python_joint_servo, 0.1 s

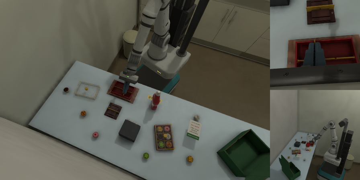R joints -3 11 142 -34 -21 -159, 526 66 742, 68 23 -70, 32 -95 0, 1. Torso joints 256. Base. Camera 841 390 1618, -37 -28 -88, -65 76 3
arm.servo_j([-0.049, 0.194, 2.478, -0.586, -0.361, -2.778])
arm.gripper.move(0.001)
torso.move(0.256)
base.move(0.000, 0.000, 0.000)

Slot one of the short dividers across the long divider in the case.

arm.servo_j([-0.047, 0.208, 2.491, -0.534, -0.401, -2.833])
arm.gripper.move(0.000)
base.move(0.000, 0.000, 0.001)
